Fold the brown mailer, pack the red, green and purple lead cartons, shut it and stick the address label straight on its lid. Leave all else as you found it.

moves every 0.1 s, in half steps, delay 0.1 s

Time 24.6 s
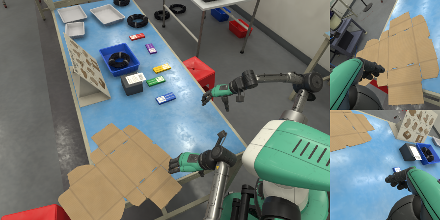C549 R562703433501600501406500535096t515488623i521606624m504606625r487607622l472604602e665675445 L522703351499600500594501465096t515512623i521394624m504394625r487393622l472396602e527674261

hold
R502492499 L502492499e496504501
R504478499501500502500e497496511 L504478499501500502500e492508509
R504460499e495486518 L506460498e494500513
R506448498e493472517 L506448500501500502500e498490513
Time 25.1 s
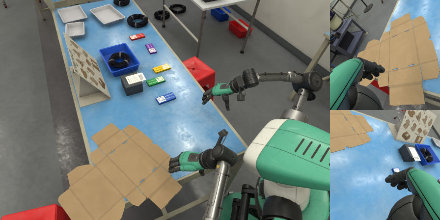C549 R563700433500600501406500535096t515488623i521606624m504606625r487607622l472604602e665675446 L522700351499600500594501465096t515512623i521394624m504394625r487393622l472396602e526675262

R504442499e492462513 L504440499e501486516
R502450499e495460510 L500448500e504482511
R498458501e498456507 L498458501e506478506
R498460501e501452504 L498460501e509476503
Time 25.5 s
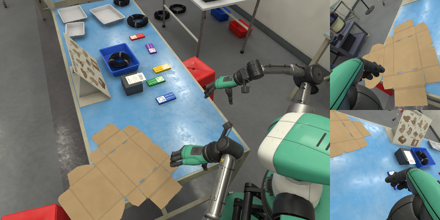C549 R563689433500600501406500535096t515488623i521606624m504606625r487607622l472604602e664668449 L523688351498600500594502465096t515512623i521394624m504394625r487393622l472396602e526672265

R500458500e503450501 L500460500e509476503
R500458500e504448499 L500460500e508480506
R498462501e502450499 L498464501e507484508
R496468501e502450499 L496468501e508488510
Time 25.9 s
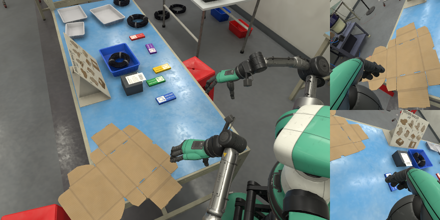C549 R563681433500600501406500535096t515488623i521606624m504606625r487607622l472604602e664657449 L523681351498600500594502465096t515512623i521394624m504394625r487393622l472396602e528667266

R496478501e503454501 L496478501499500498500e509494508
R496492501499500498500e499474503 L498492501e504512511
Le499518511
hold
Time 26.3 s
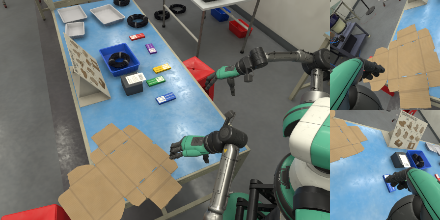C549 R563677433501600501406501535096t515488623i521606624m504606625r487607622l472604602e665648449 L522676351499600500594500465096t515512623i521394624m504394625r487393622l472396602e529666268

hold
hold
hold
B504504506
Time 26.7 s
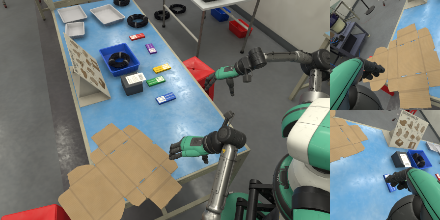C549 R562677433501600501406501535096t515488623i521606624m504606625r487607622l472604602e664649449 L522677351499600500594501466096t515512623i521394624m504394625r487393622l472396602e529668268

B511510518
B519518531
L488504495 B526526542
B531532551
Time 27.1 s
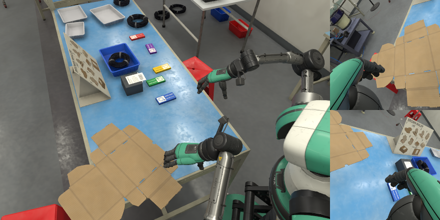C549 R550677426500600500404500529096t515488623i521606624m504606625r487607622l472604602e653649448 L515676342499600499596501471096t515512623i521394624m504394625r487393622l472396602e527668261

B534535557
B534535559
B533534556
B530531551
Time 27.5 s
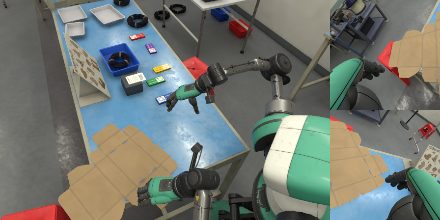C549 R516677401501600501401501513096t515488623i521606624m504606625r487607622l472604602e617649441 L495677312499600500599501487096t515512623i521394624m504394625r487393622l472396602e521668236

B526526542
B519518530
B510509516
hold
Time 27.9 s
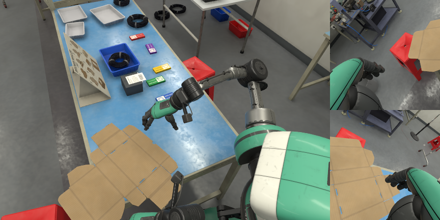C549 R496677381501600501400501502096t515488623i521606624m504606625r487607622l472604602e589648431 L484677290500600500600500498096t515512623i521394624m504394625r487393622l472396602e519668216

hold
hold
hold
hold
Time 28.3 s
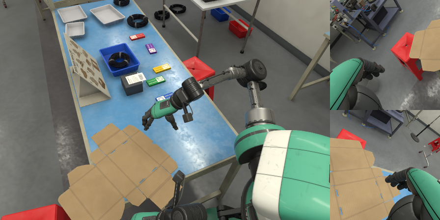C549 R497677382501600501400501502096t515488623i521606624m504606625r487607622l472604602e587648430 L486676291499600499600501498096t515512623i521394624m504394625r487393622l472396602e519668215

hold
hold
hold
hold
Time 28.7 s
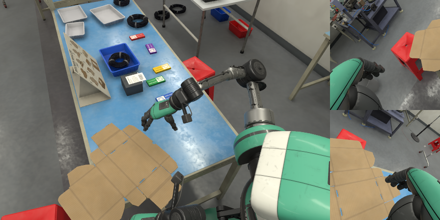C549 R496677381501600501400501502096t515488623i521606624m504606625r487607622l472604602e587649430 L485676291499600500600501498096t515512623i521394624m504394625r487393622l472396602e519668215

hold
hold
R495496504499500503500
R485490511498502507500
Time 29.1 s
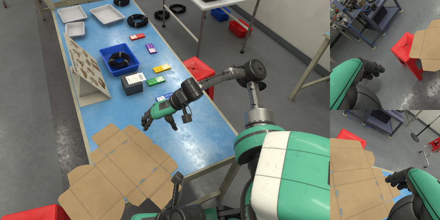C549 R496677381501600501400501502096t515488623i521606624m504606625r487607622l472604602e587649430 L485676291499600500600501498096t515512623i521394624m504394625r487393622l472396602e519668215

R469484523496506514500
R455478536494508521500e490536509
R442470548492510528500e485550511
R431466565492514532500e481562512
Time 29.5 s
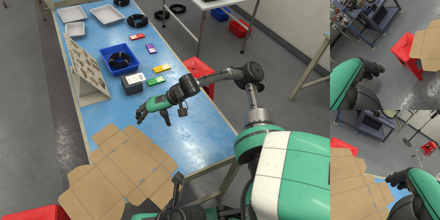C549 R488673387489599498401489506096t515488623i521606624m504606625r487607622l472604602e586652431 L485676291499600500600501498096t515512623i521394624m504394625r487393622l472396602e519668215

R423466580493518536500
R416470592494520540500
R413476602494524540500e467584502
R411486613494526540500e458588495
